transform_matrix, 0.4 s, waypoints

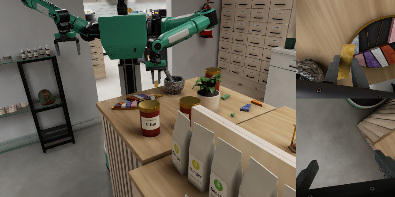R 393 -311 289, 0 0 -100, 0 100 0, 110. L 513 199 123, 0 1 -100, -6 -100 0, 23. Base. Camera 1763 156 581, -91 -1 -41, 2 100 -5
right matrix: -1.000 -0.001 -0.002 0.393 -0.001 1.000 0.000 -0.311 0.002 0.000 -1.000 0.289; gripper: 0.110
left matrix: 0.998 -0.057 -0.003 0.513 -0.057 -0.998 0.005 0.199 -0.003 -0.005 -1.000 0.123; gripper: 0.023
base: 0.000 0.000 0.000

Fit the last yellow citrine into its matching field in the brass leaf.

right matrix: -1.000 -0.001 -0.002 0.393 -0.001 1.000 0.001 -0.311 0.002 0.001 -1.000 0.289
left matrix: 0.998 0.059 0.004 0.561 0.059 -0.998 -0.002 0.113 0.004 0.002 -1.000 0.074; gripper: 0.000
